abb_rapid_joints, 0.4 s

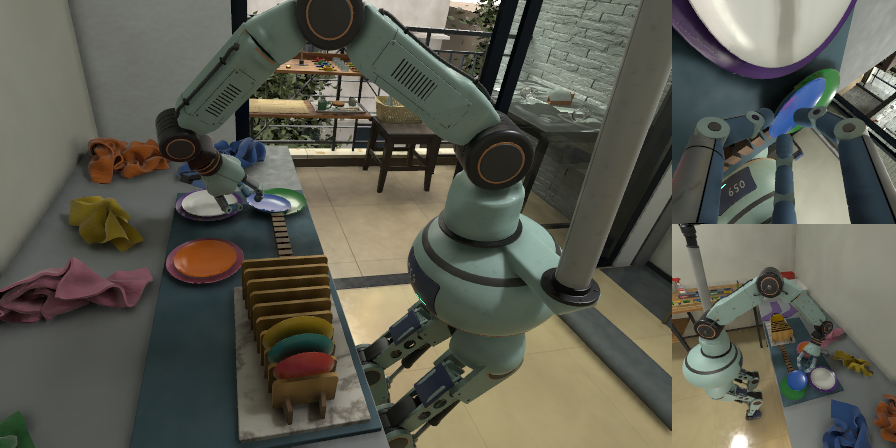R joints 14 43 86 -30 72 143, 400 -236 67, -51 -39 -76, -59 -49 64, 24, tips 0 -20 147, 17 10 147, -17 10 147. Torso joints 243. Base. Camera 439 627 548, -24 -81 -53, -97 23 9
MoveAbsJ [13.9,42.5,86.1,-29.8,72.0,143.4], vmax, fine, tool0;
g_MoveTo 23.6;
Set_thumb [0.0,-19.9,146.6];
Set_index [16.8,9.8,147.1];
Set_middle [-17.1,10.4,147.1];
Set_torso [243.3];
Set_base [0.0,0.0,0.0];

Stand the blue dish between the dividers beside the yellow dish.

MoveAbsJ [13.8,42.9,86.7,-30.2,71.1,144.2], vmax, fine, tool0;
g_MoveTo 23.7;
Set_thumb [0.0,-20.2,147.0];
Set_index [16.8,9.8,147.2];
Set_middle [-17.9,10.4,146.8];
Set_base [-0.2,-0.2,0.0];
